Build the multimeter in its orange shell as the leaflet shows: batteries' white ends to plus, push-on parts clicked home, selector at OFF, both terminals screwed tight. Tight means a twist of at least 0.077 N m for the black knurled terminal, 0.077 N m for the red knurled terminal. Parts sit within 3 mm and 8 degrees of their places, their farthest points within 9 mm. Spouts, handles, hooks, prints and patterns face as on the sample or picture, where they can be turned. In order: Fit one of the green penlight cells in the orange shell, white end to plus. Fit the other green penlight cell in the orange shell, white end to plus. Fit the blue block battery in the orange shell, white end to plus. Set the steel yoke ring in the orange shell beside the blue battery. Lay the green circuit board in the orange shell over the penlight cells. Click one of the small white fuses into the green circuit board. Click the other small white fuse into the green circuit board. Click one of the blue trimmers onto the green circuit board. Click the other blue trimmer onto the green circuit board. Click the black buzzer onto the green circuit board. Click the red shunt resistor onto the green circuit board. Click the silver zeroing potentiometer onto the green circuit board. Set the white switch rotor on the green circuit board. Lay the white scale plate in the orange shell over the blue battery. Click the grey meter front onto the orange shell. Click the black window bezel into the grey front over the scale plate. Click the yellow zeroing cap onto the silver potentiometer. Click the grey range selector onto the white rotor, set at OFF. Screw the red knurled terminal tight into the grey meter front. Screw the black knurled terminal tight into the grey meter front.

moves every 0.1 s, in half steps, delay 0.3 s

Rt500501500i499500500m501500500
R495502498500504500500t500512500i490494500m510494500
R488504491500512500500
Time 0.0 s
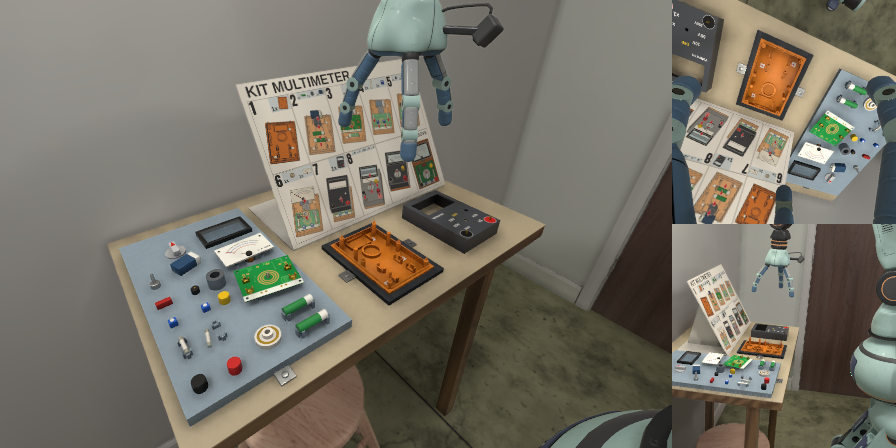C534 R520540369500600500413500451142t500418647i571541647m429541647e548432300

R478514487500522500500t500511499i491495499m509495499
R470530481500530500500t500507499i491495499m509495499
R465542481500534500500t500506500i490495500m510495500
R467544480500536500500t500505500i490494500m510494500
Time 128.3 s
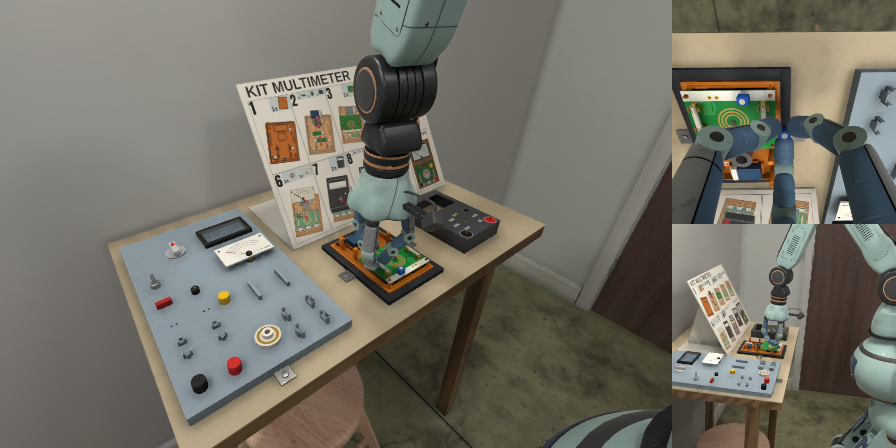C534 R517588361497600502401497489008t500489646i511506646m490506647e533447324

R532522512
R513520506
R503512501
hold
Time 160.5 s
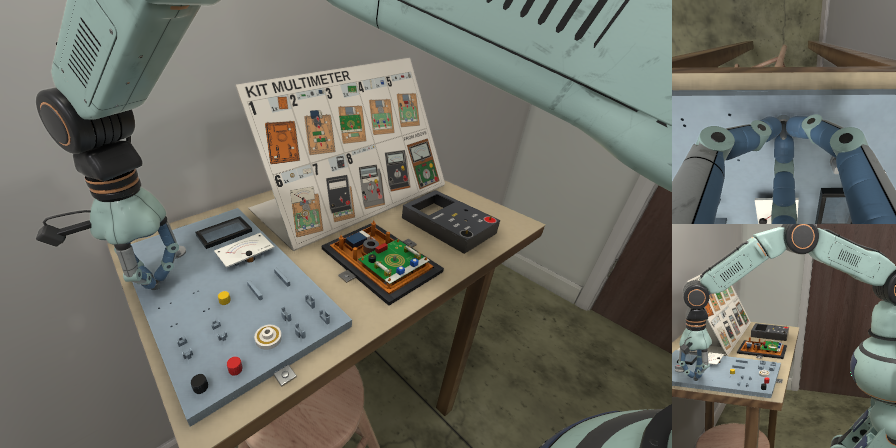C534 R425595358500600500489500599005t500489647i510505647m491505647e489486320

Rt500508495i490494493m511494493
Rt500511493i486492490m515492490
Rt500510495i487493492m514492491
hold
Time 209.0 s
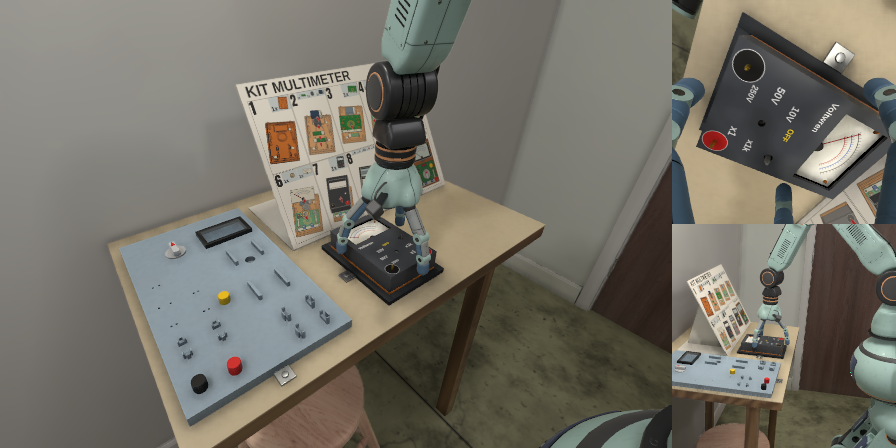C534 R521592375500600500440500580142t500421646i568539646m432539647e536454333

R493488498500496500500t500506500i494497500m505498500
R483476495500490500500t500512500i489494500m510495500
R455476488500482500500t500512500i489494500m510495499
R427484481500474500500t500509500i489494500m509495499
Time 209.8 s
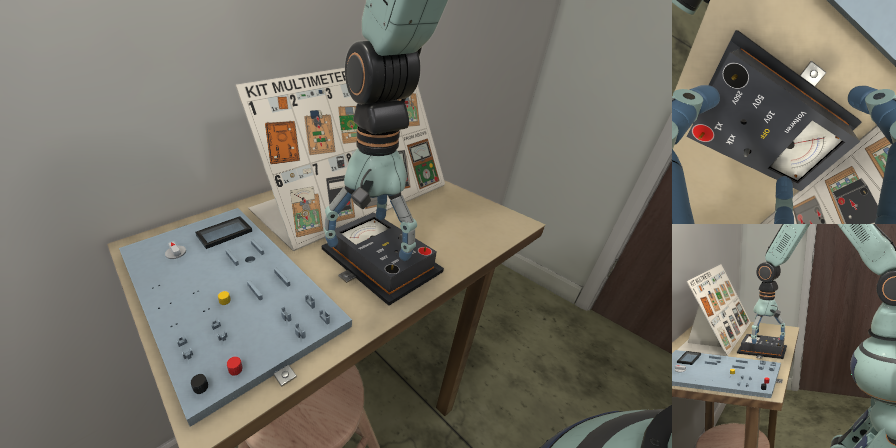C534 R511586372500600500431500572116t500434647i556533646m443533646e532451328

R392508490498464501500t500508500m504498500
R391508503499464503500i499499500m501499500
R395506523501464502500t500506500i488493499m514492499
R400506540501464502500t500501500i499499500m501499500
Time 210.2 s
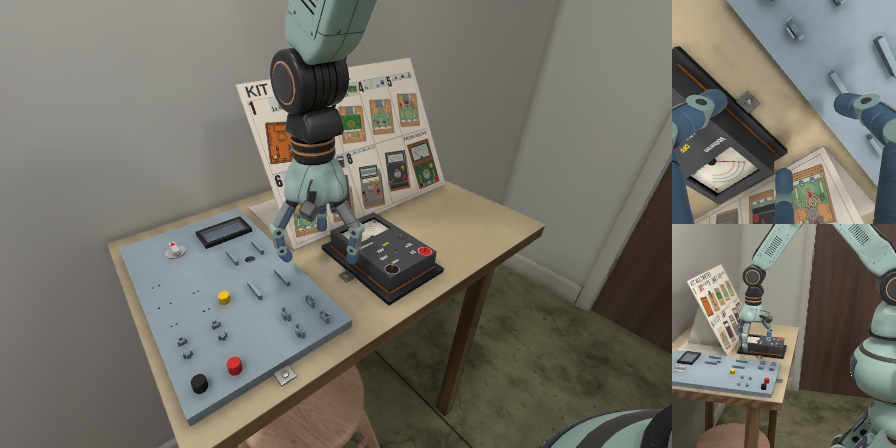C534 R489587367501600500414501551096t500440647i547527646m453527646e521455326

R413504559501464502500t500502500
R422502573501464502500
R431504576501466502500
R440506570501470502500m499501500
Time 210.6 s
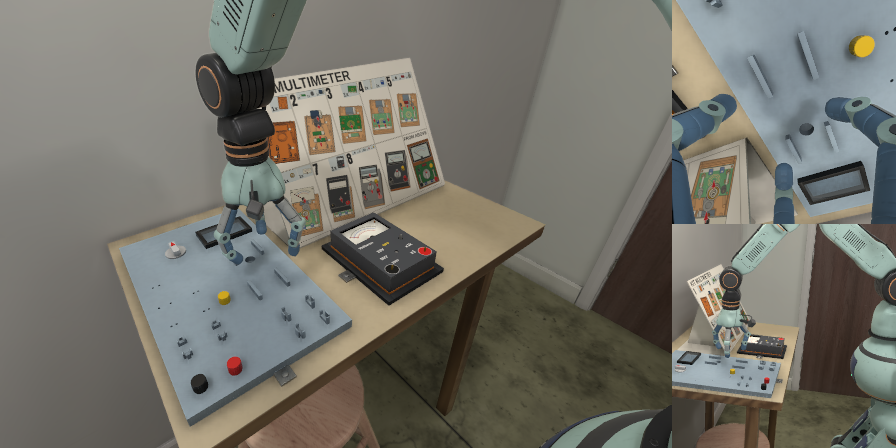C534 R466589371501600500403501525080t500447647i540523646m461523646e510465327

R454514557501476502500
R465522544501480502500
R479524524503486501500
R491520510503492501500
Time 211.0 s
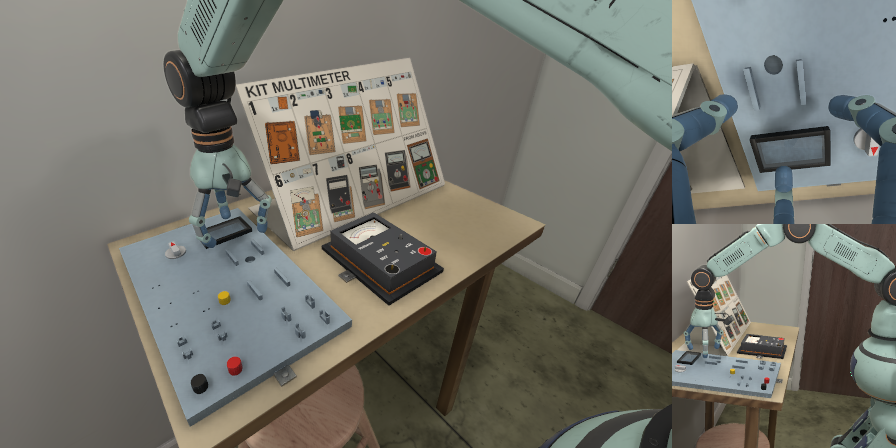C534 R451589387501600499400501500086t500448647i544525646m456525647e503482334

R497510503
hold
hold
hold
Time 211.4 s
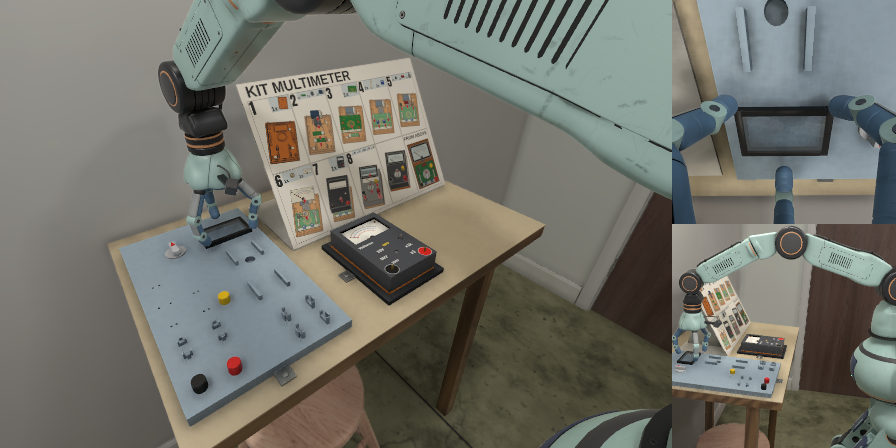C534 R446594393501600500401501489087t500448647i544525646m456526647e500493337

R500502500
R499506498
R499510498
R500510500
R500510500
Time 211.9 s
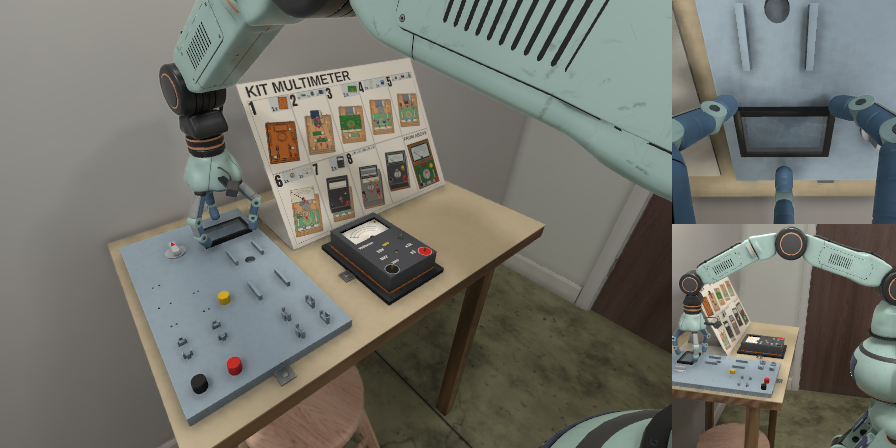C534 R445595393500600500401500489087t500448647i544525646m456526647e500493337

R500510500
R500508500
hold
R500500500
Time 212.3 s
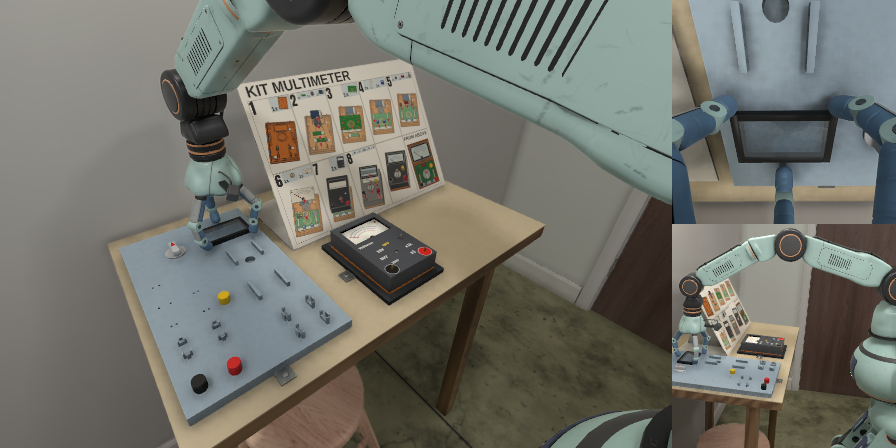C534 R445597393500600500401500489087t500448647i544525646m456526647e499495337

Ri501501500
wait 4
Rt500509500i491495500m508495500
Rt500512500i489494500m510494500
Rt500501500i498499500m502499500
Rt500503499i495497499m506497499
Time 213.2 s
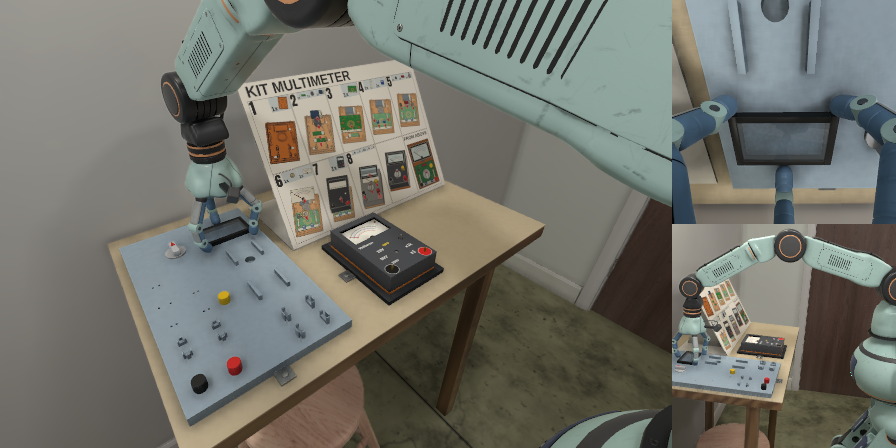C534 R445597393500600500401500489087t500448647i545526646m456526647e499495337

Rt500507498i490494498m512493498
Rt500511498i485492497m515491497
hold
Rt500512498i485493497m517490496
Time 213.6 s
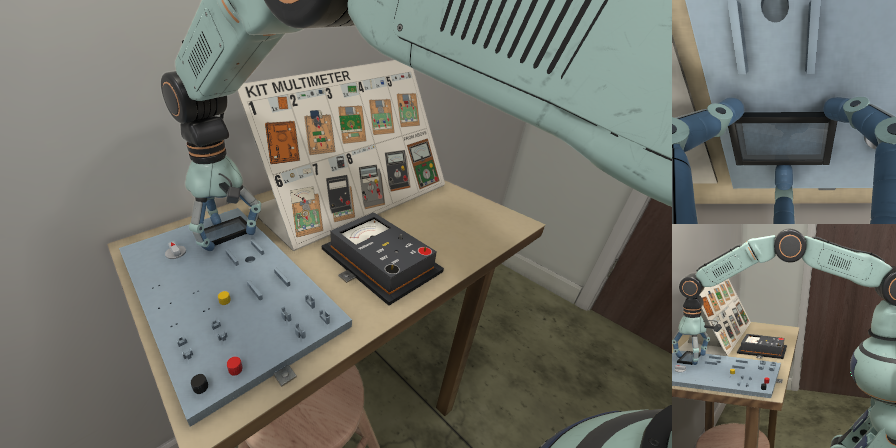C534 R445597393500600500401500489076t500454646i540522646m460523646e499495337

Rm518490496
Ri485494497
Rt500510498m517490496
R502496499
R502484499i485495497
R509472490
R526466467
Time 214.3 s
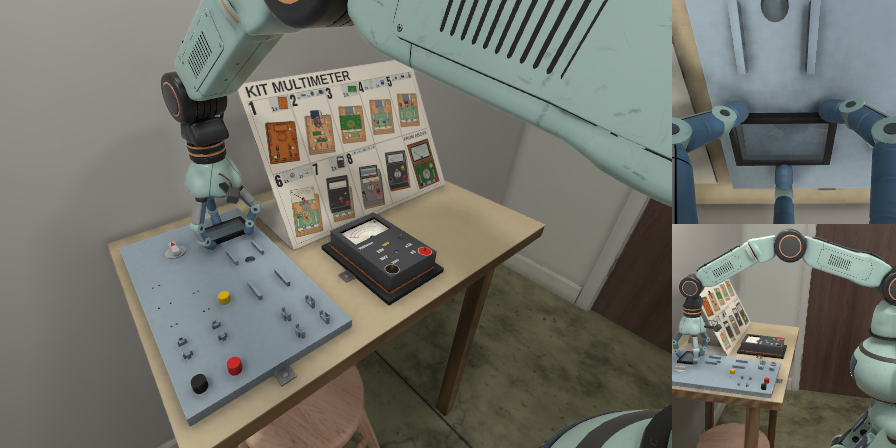C534 R445597393500600500401500489071t500458646i537520646m461523646e499495337

R546470445
R562480429
R570492424
R576496428
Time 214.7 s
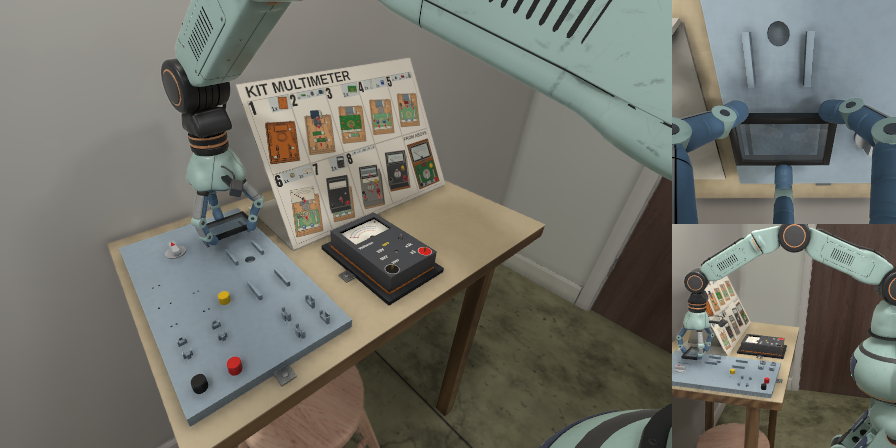C534 R448593390500600500401500489071t500458646i537520646m460522646e501487335

R583496441
R595492462i485496497
R601490485500500500500
R605488509
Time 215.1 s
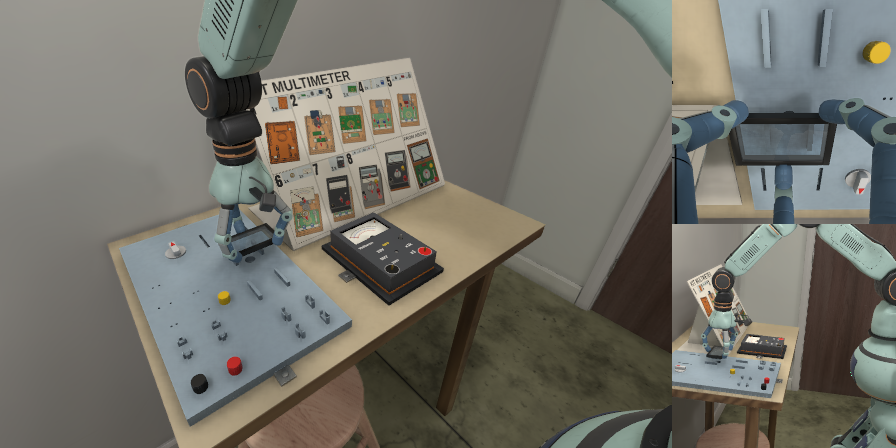C534 R465590373500600501401500489071t500458646i537520646m460522646e508468329

R599486526
R595486540
R591486546499502498500
R586490544
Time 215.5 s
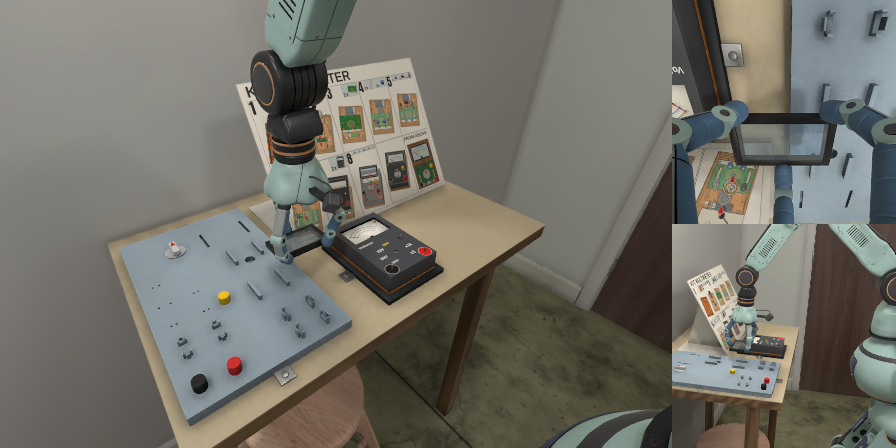C534 R487587371499600501401499489071t500458646i537521646m460522646e519457327

R575496537
R557508528
R539516520
R519518512
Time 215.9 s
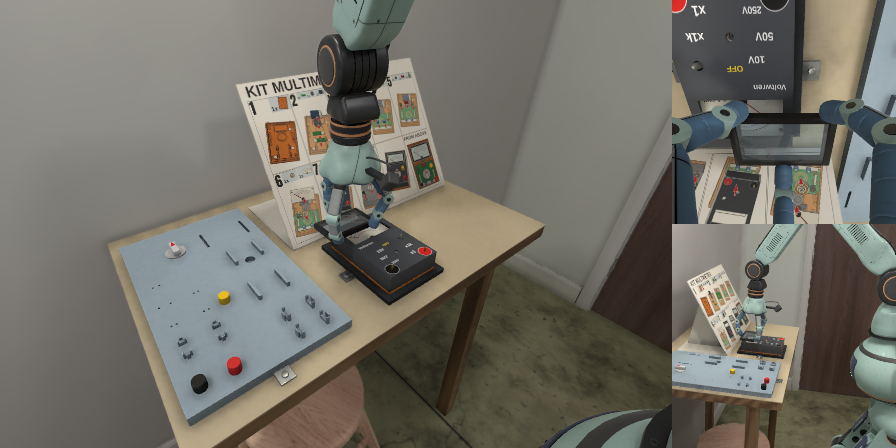C534 R506585380499600501401499490071t500458646i537521646m460522646e530454330

R506516506
Ri485496497m518491496
hold
hold
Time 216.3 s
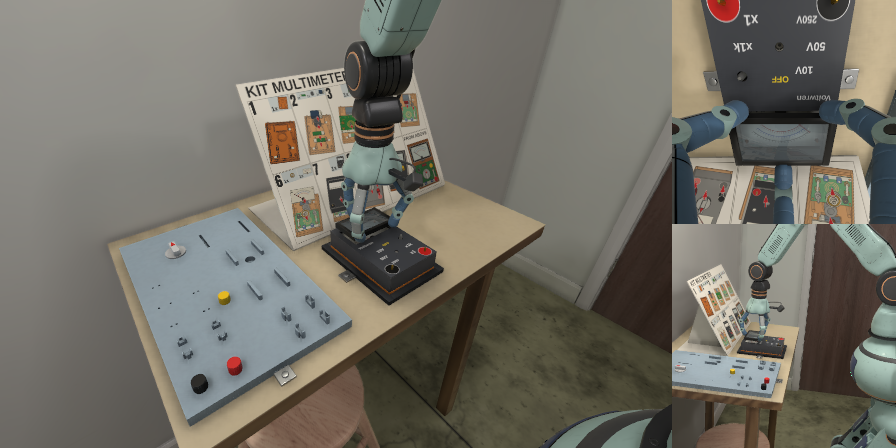C534 R513588384500600500401500490071t500458646i537521646m460522646e533456334

hold
R499502498503498501500
R501506497
R502506499
R500508500
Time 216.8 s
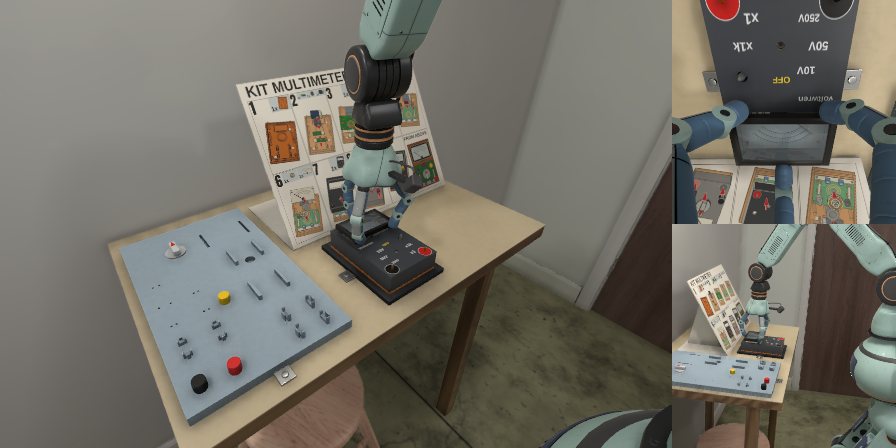C534 R513588384500600501401500489071t500458646i536521646m460523646e533456334

R500508500t500509499
R500506500
R500500500
hold
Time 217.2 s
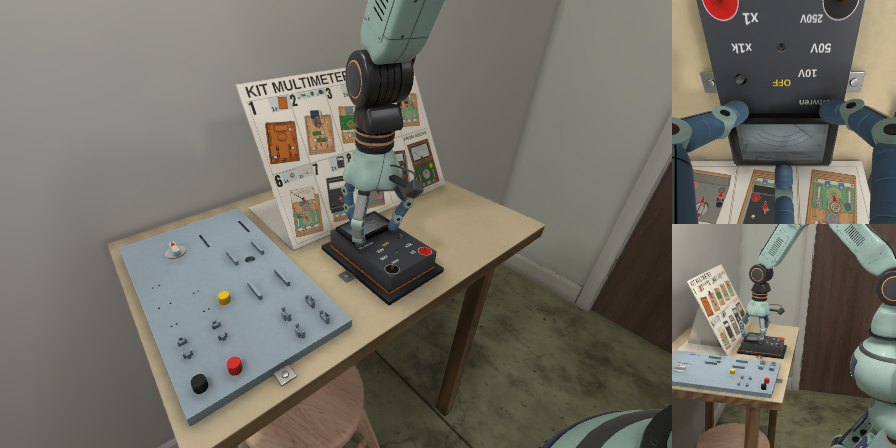C534 R513590384499600502401499489071t500458646i536521646m460523646e533457335

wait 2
Ri485497497m518492496
hold
Rt500505499i490498499m512494498
R500500500t500501500i498499500m503498500
Rt500498500i501500500m499500500
Rt500496500i503501500m497502500
Rt500494500i505503500m496502500
Rt500494500i505503500m496503500
Rt500496500m499501500
Rt500499500m501500500
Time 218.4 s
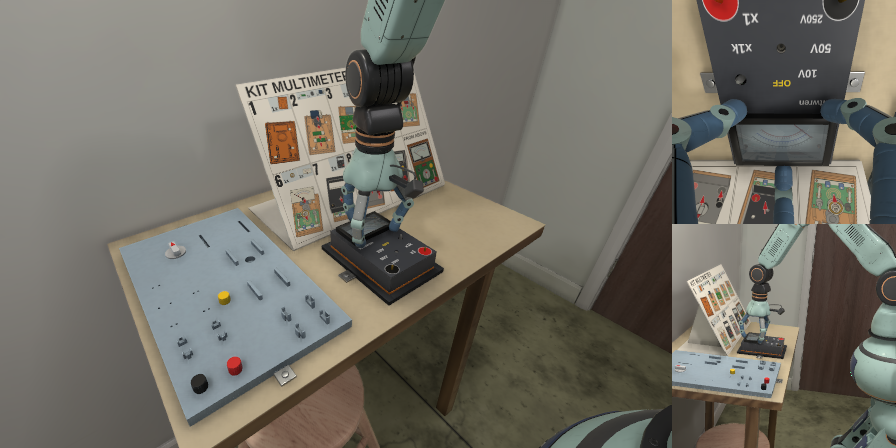C534 R513590384499600502401500489075t500456646i538522646m458524647e533457335

Rm502499500
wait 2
R500494500
R500488500
R500486500
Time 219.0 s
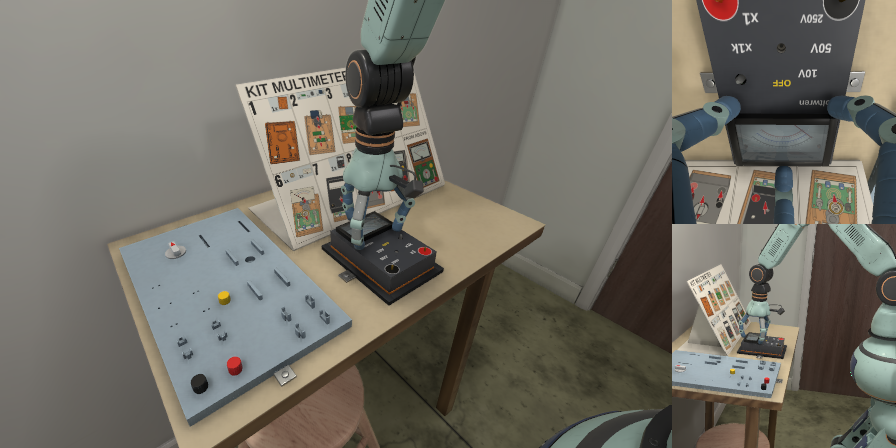C534 R513590384499600502401499489084t500450646i543525646m457525647e533457335

R500488500
hold
R500498500
hold
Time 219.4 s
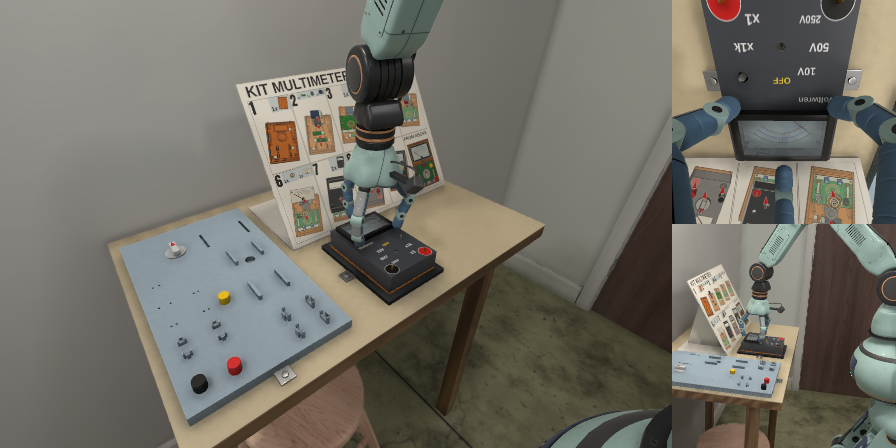C534 R513588384499600502401499489083t500451646i543525646m457525647e534456334

hold
Rt500512500i490494500m510494500
R499500503i489494500
Rt500512500i490494500m510494500
R499500503497500499500t500503499i496498499m505497499
R499500503t500515496i482490495m518490494
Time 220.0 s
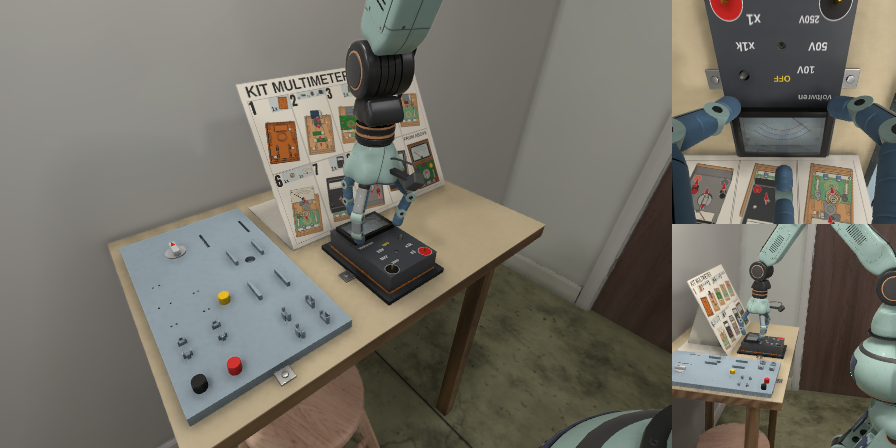C534 R513587384499600502401499489080t500453647i542524646m458524647e534455333

R499500504t500504499i496498499m505497499
R499502504t500515496i482489494m518490494
R499506503t500495502i506503503m494503503
R500510500
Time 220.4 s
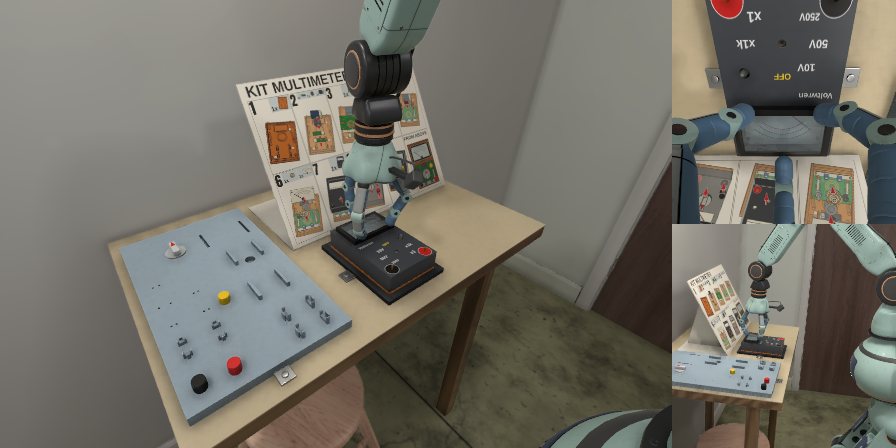C534 R513587384500600501401500489058t500463646i532518646m468518646e534456334

R500512500
R500512500t500495502i506504502
R499518498t500495502i507505502m495503502
R499522498497500499500t500495502i507505502
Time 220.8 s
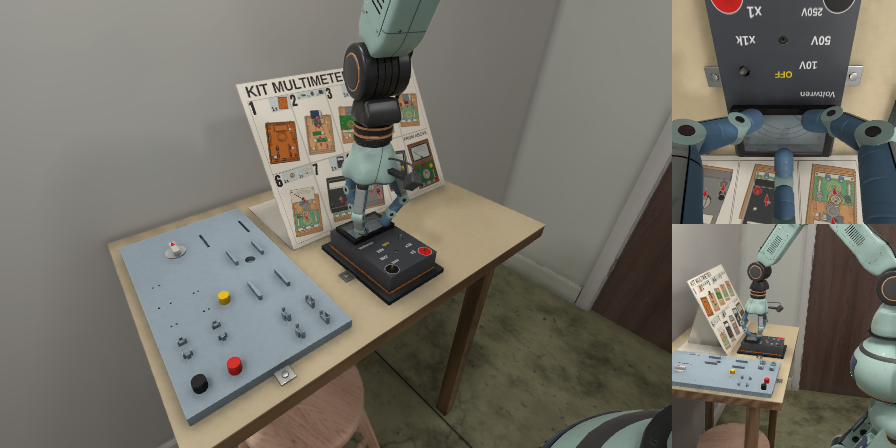C534 R513588385500600501401500489041t500470645i524513645m475514645e533457335

R499526498t500494502i508506502m494504501
R499530498t500493503i509506503m493504502
R499534498t500492503i510507504
R499502503500500500500i511507504m492504503
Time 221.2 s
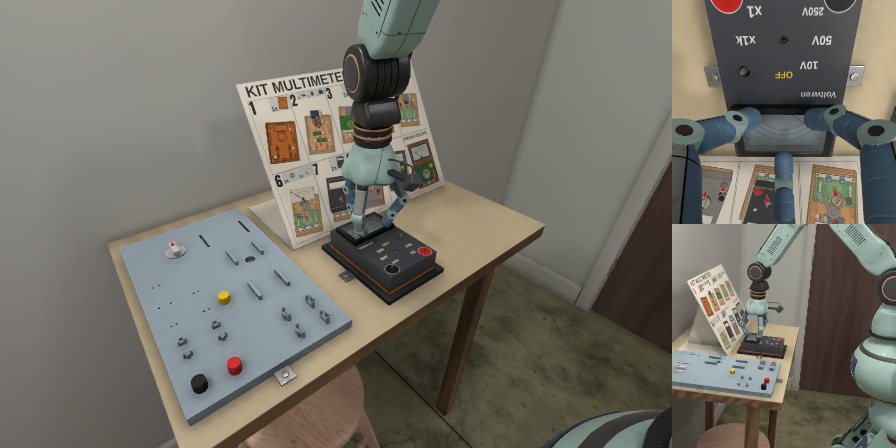C534 R513588385500600501401500489043t500469645i525514645m474515645e533457335

R498502501t500491503i512508504m491505503
R498506501499500503500t500495501i511507503m493504502
Rt500501499m501499499
Rm504498499
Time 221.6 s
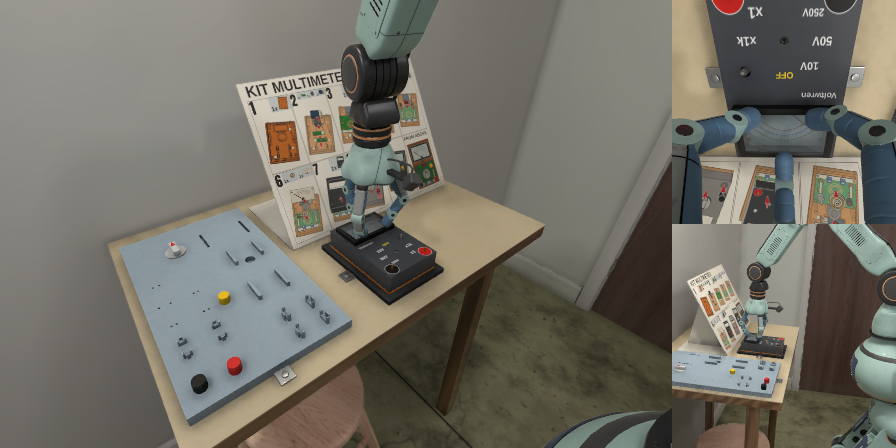C534 R513588385501600501401502489049t500466647i527516646m472516646e533457335

Rt500502500
R501506496t500502500i506505502
R501498496
R499490498t500504499i497499500m505497499
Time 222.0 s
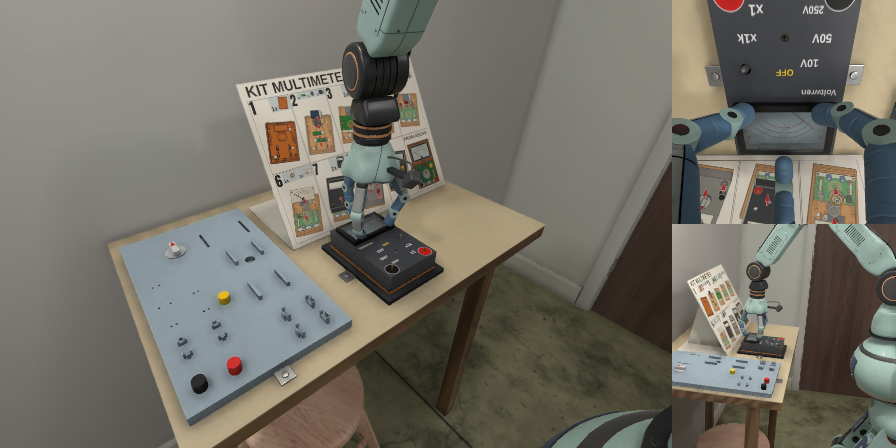C534 R513588385500600500401500489057t500464647i531517647m468518647e533457335

R499484498t500501499i498498499m501499499
R500484500i495497499
R500490500t500499500i498498499m499501500
hold
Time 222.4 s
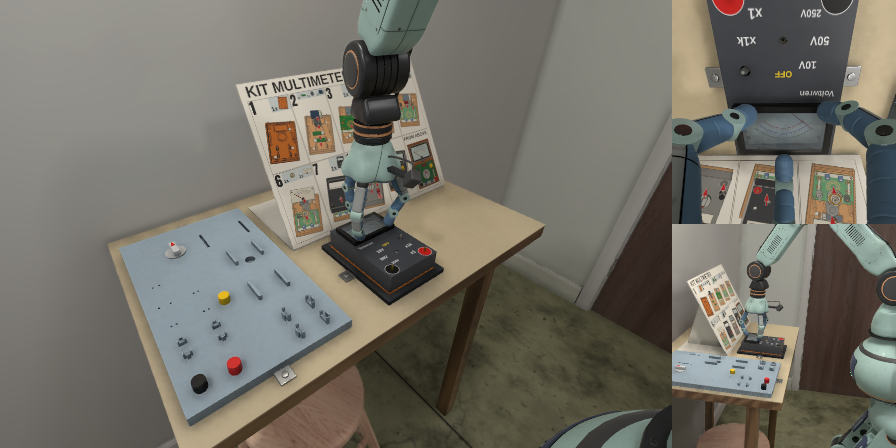C534 R513587385500600500401500489056t500466647i534521648m470517647e533456334

hold
R492494494t500504501i495497500m503498501
R478488487t500511500i489494500m509494500
R453492470500498500500t500512500m510494500
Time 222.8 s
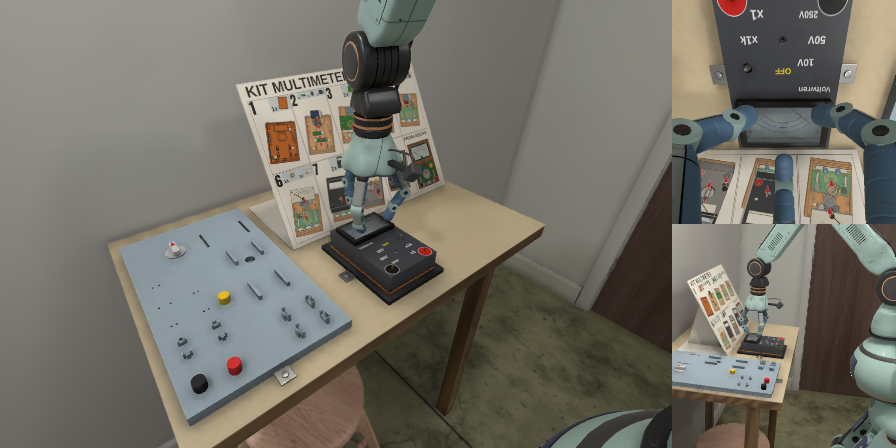C534 R513585385500600500401500489052t500466646i530517647m471517646e534455333

R429500455t500504499i496497499m504497499
R413508446t500514494i483490491m517490492
R410512443t500504499i495497498m504498498
R404514441t500514494i482490491m517490491
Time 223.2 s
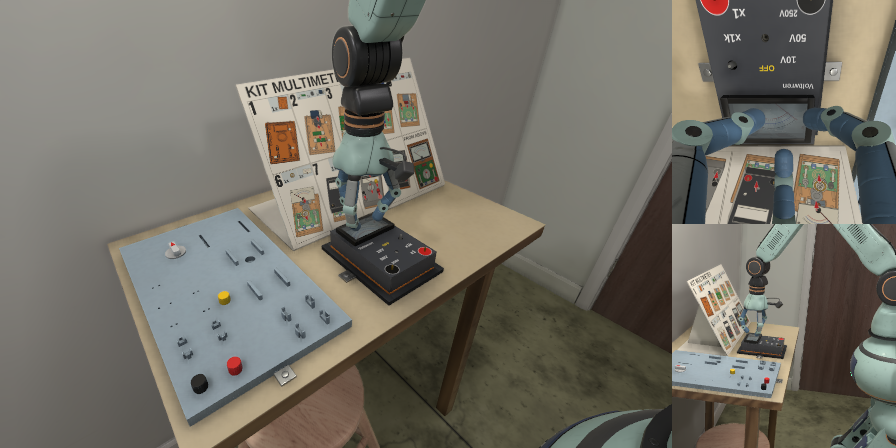C534 R508583382500600500401500488035t500475647i522513647m477513647e532454331

R405514443t500496503i506503504m495503504
R405514443t500505498i493496497m507496497
R407514442t500492504i510506506m491505506
R412514444
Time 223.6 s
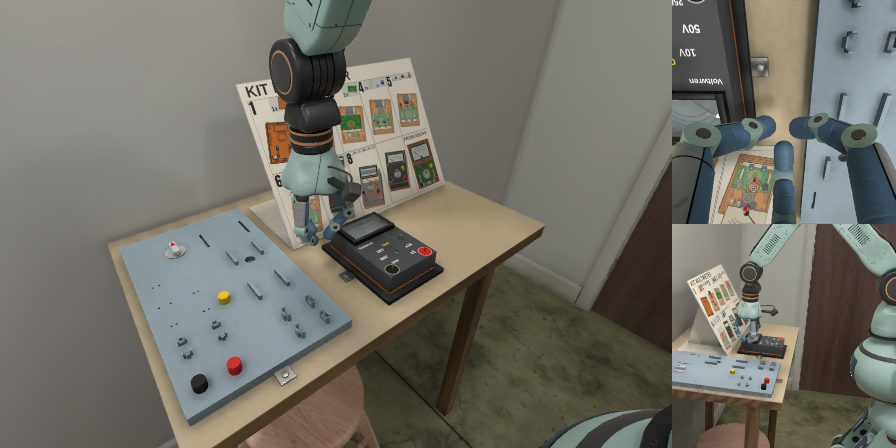C534 R491585371501600500401501488015t500483644i512507643m487507643e522455326

R420514450t500494503
R435516460
R446518468
R468518482499500503500
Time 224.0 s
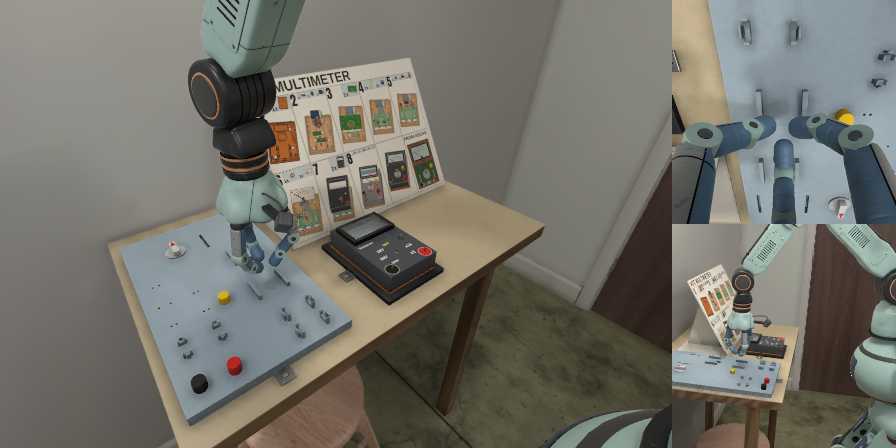C534 R468588357501600500401501488018t500482645i514508645m486508645e510459321

R484514491
R495508498
R499504498
hold
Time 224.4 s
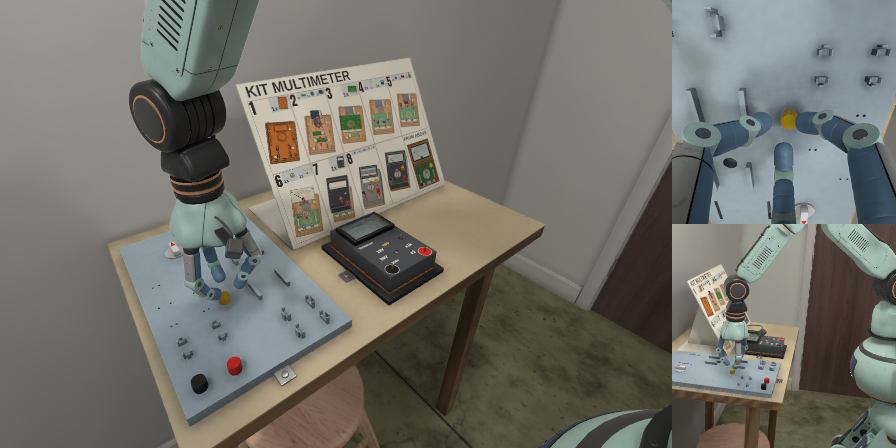C534 R456592350501600500401501488025t500479647i517510647m483510647e503463318

hold
R501504502
R499510503
R499512503
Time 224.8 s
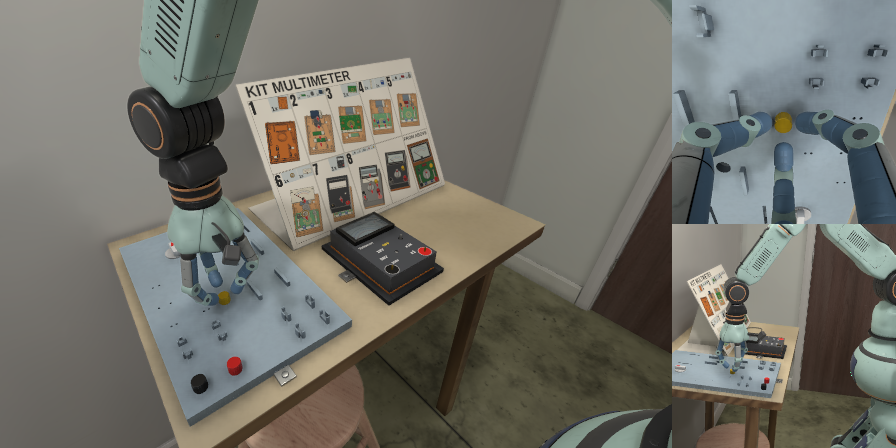C534 R456593349500600500401500488025t500479647i517510647m482510647e503464318

R500512500
R502510499
R500506500
hold
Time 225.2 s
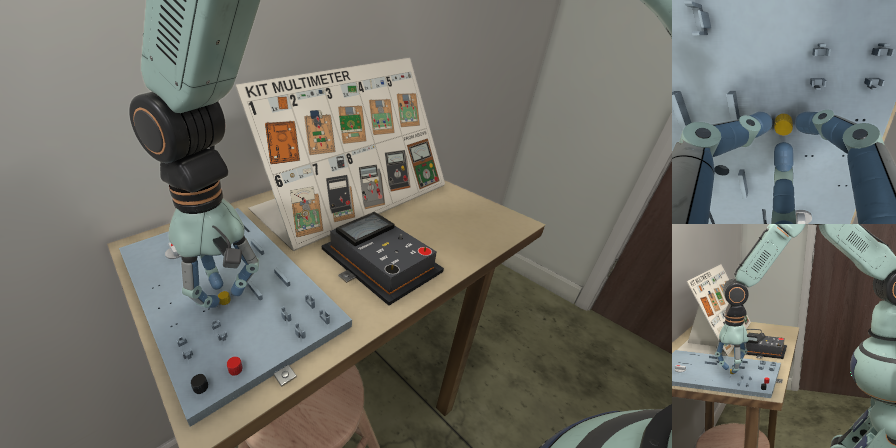C534 R456595350500600500401500488025t500479647i517510647m482510647e502465319

hold
hold
Rt500505500i495497500m505498500
hold
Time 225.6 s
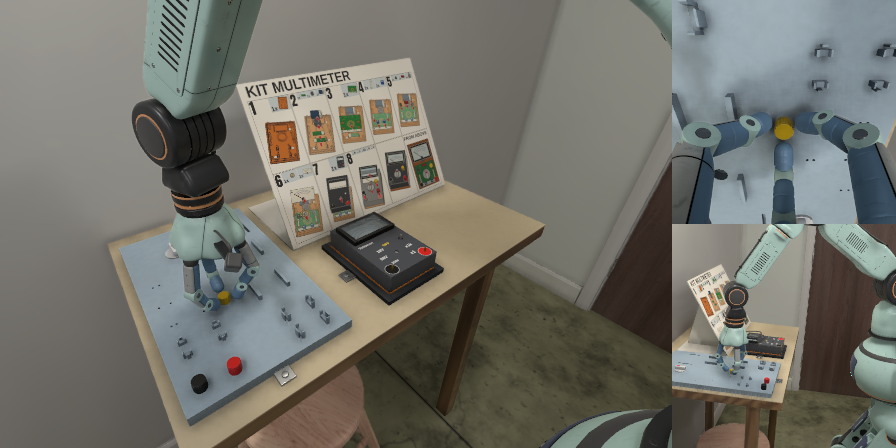C534 R456596350500600500401500488025t500479647i517510647m482510647e502466319

Rt500505500m505497500
Rt500505500i495497500m505497500
Rt500505500i495497500m505497500
Rt500502499i496498498m503498498
Rt500505497i492496495m507496495
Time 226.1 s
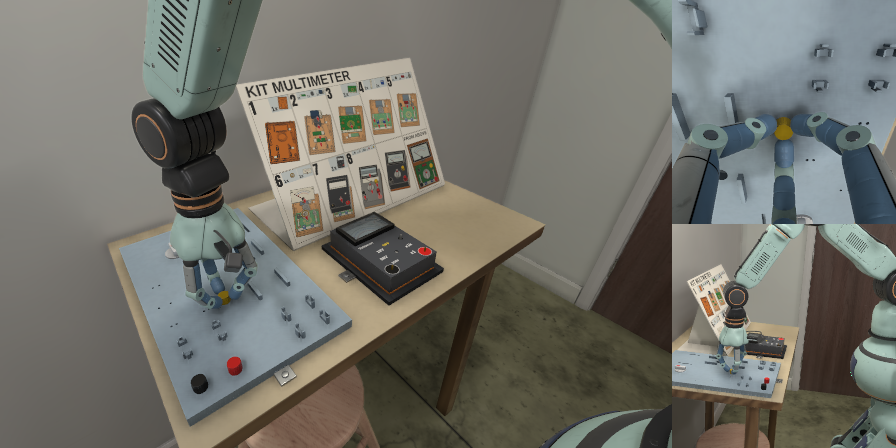C534 R456596350500600500401500488015t500484647i513508647m487508647e502466319

Rt500508495i488493492m511493492
Ri489494493
Ri490494494m511494494
Rt500508496
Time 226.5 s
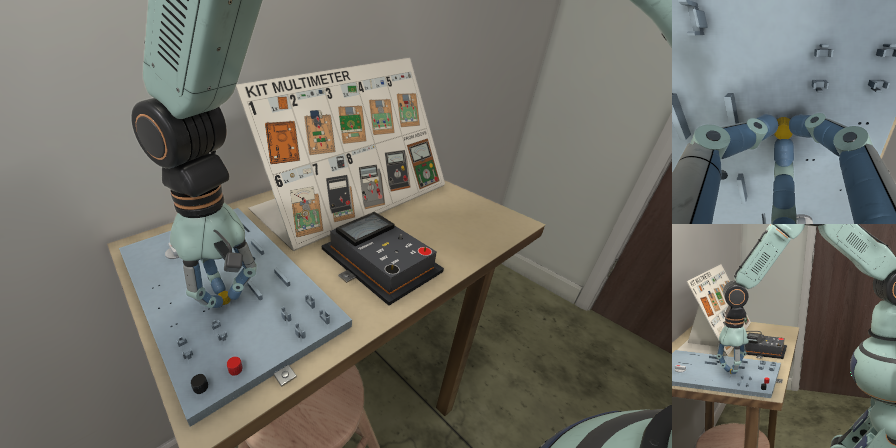C534 R456596350500600500401500488012t500485647i512507647m488507647e502466319

Rm510495495
hold
R503496501
R504484501
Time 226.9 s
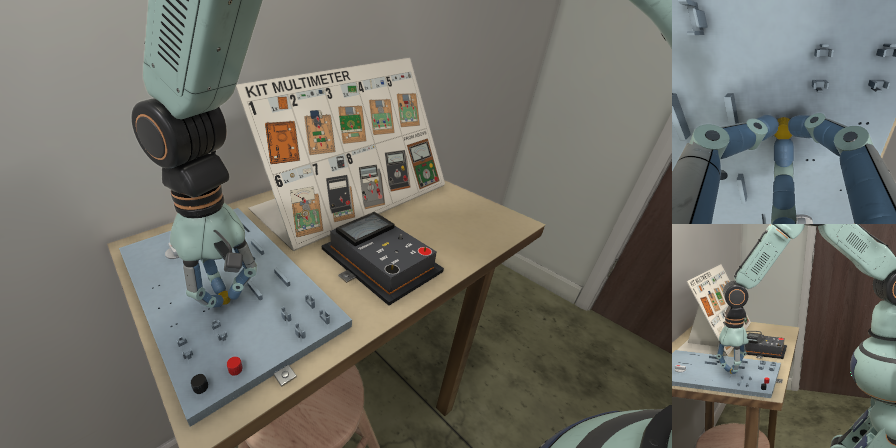C534 R456596350500600500401500488012t500485646i511506646m488507646e502466319

R520476508
R545474520
R570476530
R583480536
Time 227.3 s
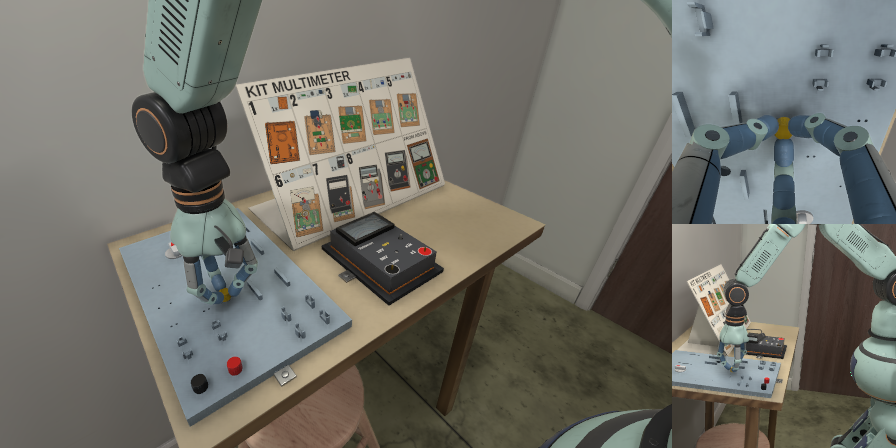C534 R456594350500600500401500488012t500486646i511506646m488507646e502465319

R590484538
R593484539
R591486540
R593486539
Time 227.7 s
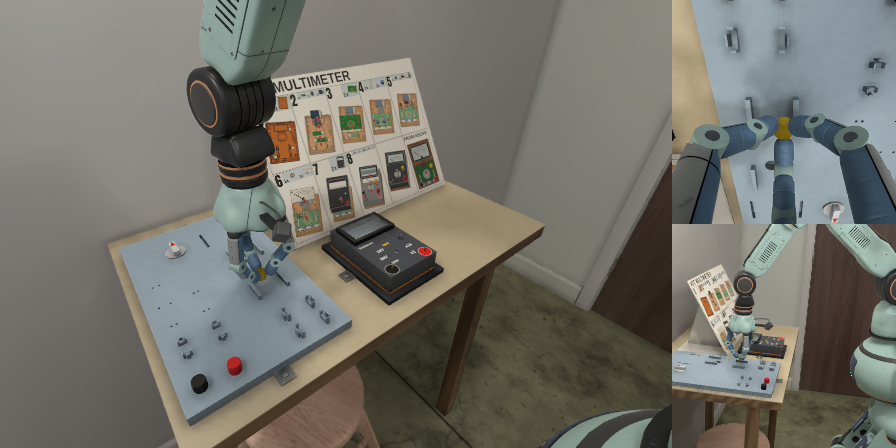C534 R472589357499600500401499488012t500486646i511506646m488507646e511458321

R593486539501500497500
R593484541
R591486540
R593484541499500498500
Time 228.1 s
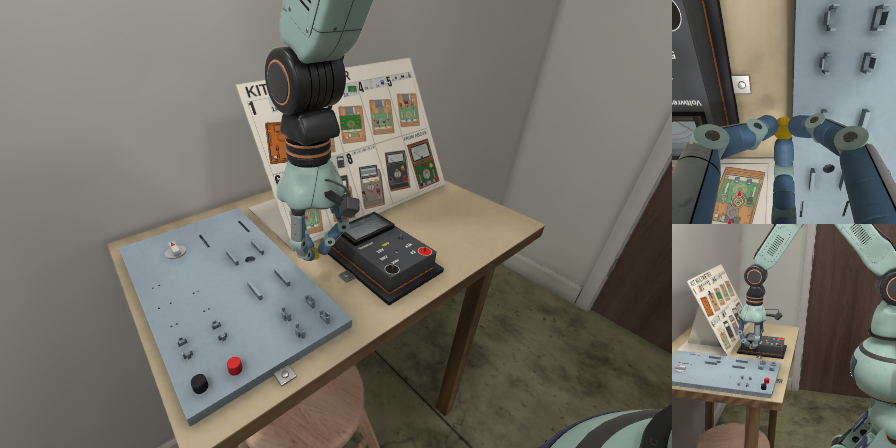C534 R492586365499600500401499488012t500486646i511506646m488507646e522453324

R587488537
R580492533
R565500528
R550512522
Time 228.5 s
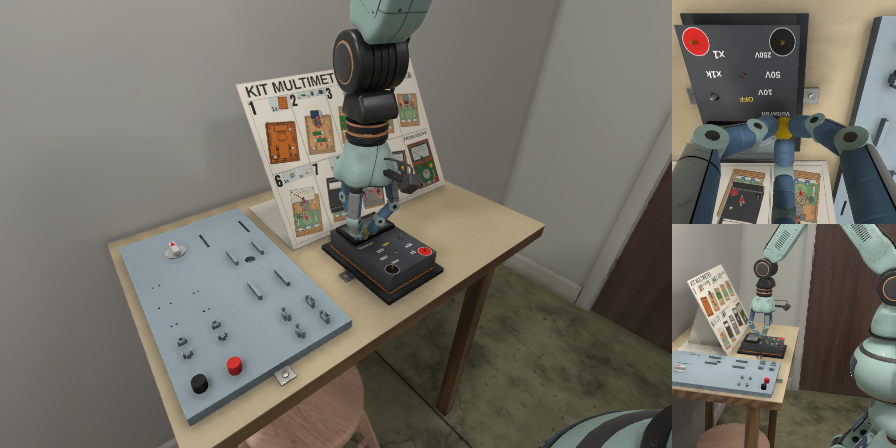C534 R512583374500600500401500488012t500486646i511506646m488507646e533450327

R533518516
R515518507
R504512501499500498500
R500506500
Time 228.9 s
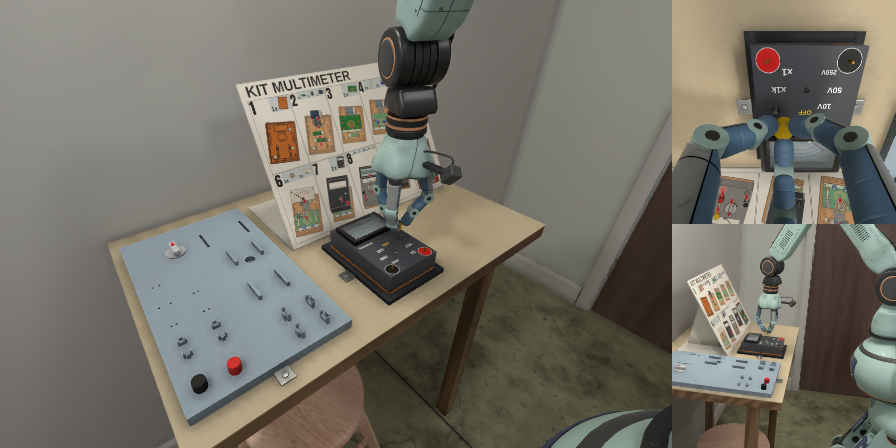C534 R525584379500600500401500488012t500486646i511506646m488507646e540450330

hold
hold
hold
R500502500502500499500
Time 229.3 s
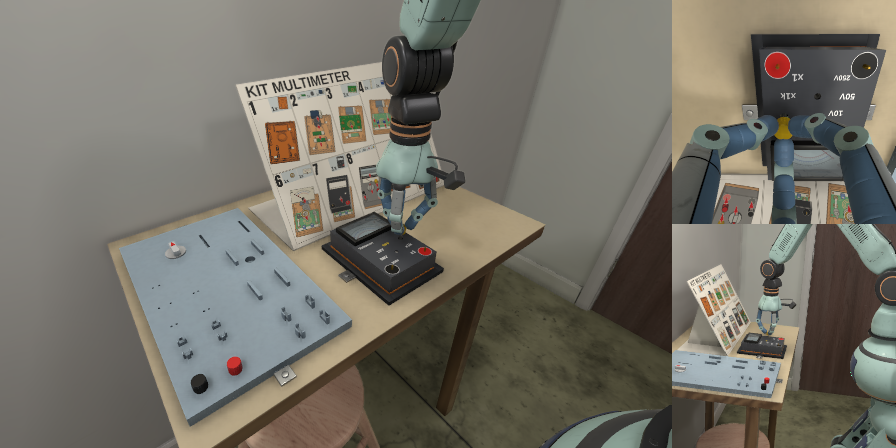C534 R527586380501600499401501488012t500486646i511506646m488507646e540452332

R499504498504500499500
R499506496504500501500
R501508497
R501508502
R500508500
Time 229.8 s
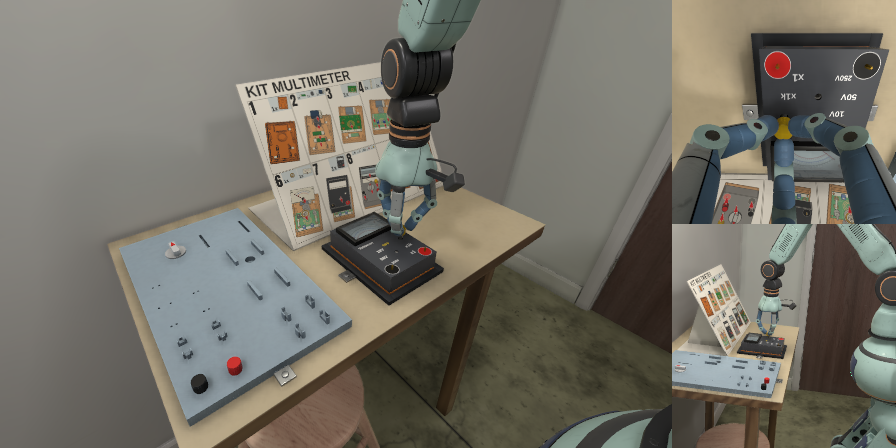C534 R526586380501600501401502488012t500486646i511506646m488507646e539452332

R500508500
R500510500
R500508500
R500500500
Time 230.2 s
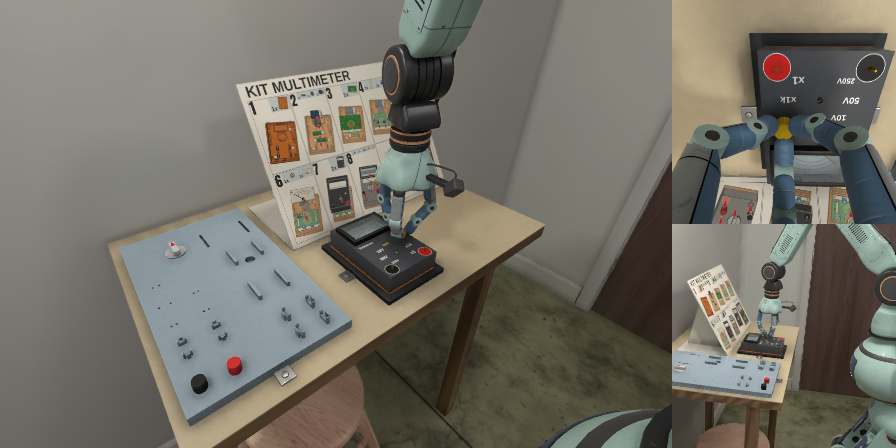C534 R527588380501600502401501488012t500486646i511506646m488507646e539452333

hold
hold
hold
hold
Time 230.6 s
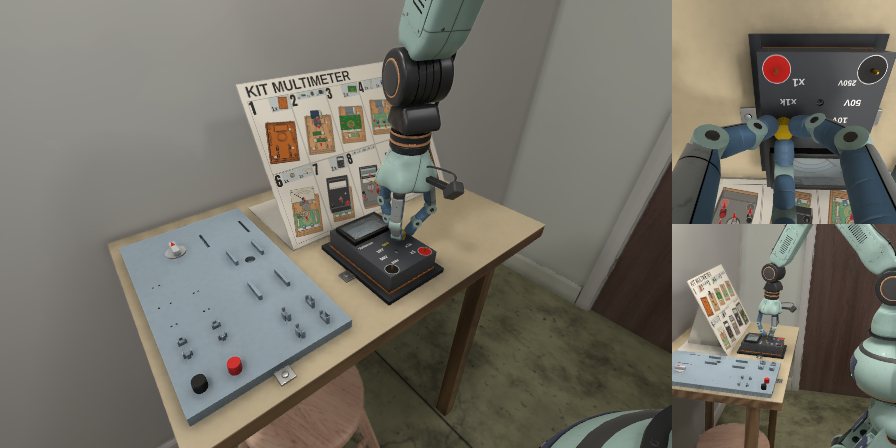C534 R527589380501600502401501488012t500486646i512507646m488507646e539453333

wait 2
R500504500t500515492i482489489m517489489
R500508500t500523486i473484479m527483480
R500512500t500524485i472483477m528483478
R500514500
R500518500
